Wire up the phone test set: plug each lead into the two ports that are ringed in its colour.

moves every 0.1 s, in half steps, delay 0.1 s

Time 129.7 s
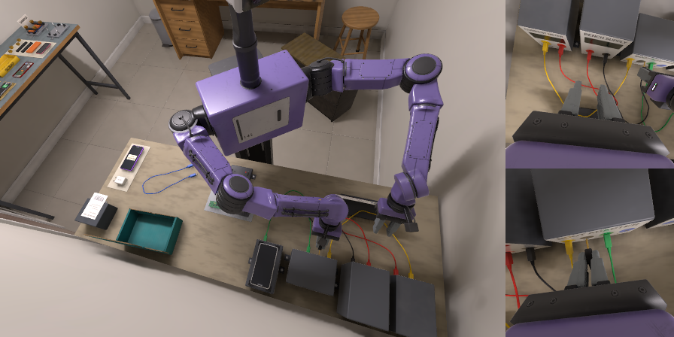C563 R542740282489591460404500527012e473653307 L589710289489591459404500527032e613636389

R496522492
R497510488
R496502485
R497500488
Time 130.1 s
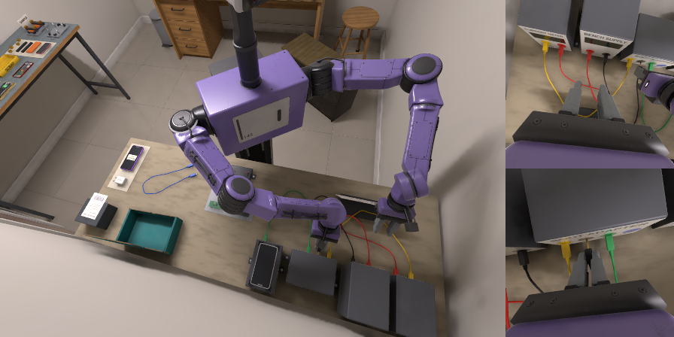C563 R541743280489591460404500527012e473655307 L589710289489591459404500527032e613636389

R496500492
R496500495
hold
hold
R495500486
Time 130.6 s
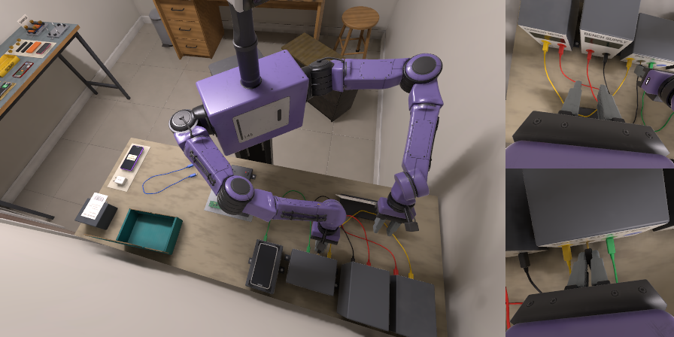C563 R541743279489591460404500527012e472655307 L589710289489591459404500527032e613636389

R492500477
R491500469
R489500465
R488500459
